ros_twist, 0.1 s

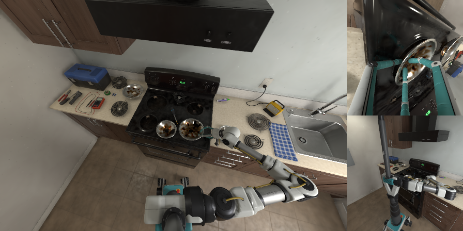R 506 -253 20, 36 55 -75, 42 62 66, 22, tips 0 -16 199, 16 9 199, -16 9 199. Base. Head -1 56. Camera 75 -11 958, 56 -1 -83, -2 -100 -1

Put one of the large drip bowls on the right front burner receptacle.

twist: {linear: {x: -0.013, y: -0.027, z: 0.030}, angular: {x: 0.00, y: 0.00, z: 0.00}}
gripper: {position: 0.035}
thumb: {thumb_x: 0.000, thumb_y: -0.016, thumb_z: 0.003}
index: {index_x: 0.000, index_y: 0.000, index_z: 0.000}
middle: {middle_x: 0.000, middle_y: 0.000, middle_z: 0.000}
cmd_vel: {linear: {x: 0.001, y: 0.004}, angular: {z: 0.01}}
head: {pan: 0.00, tilt: 0.00}
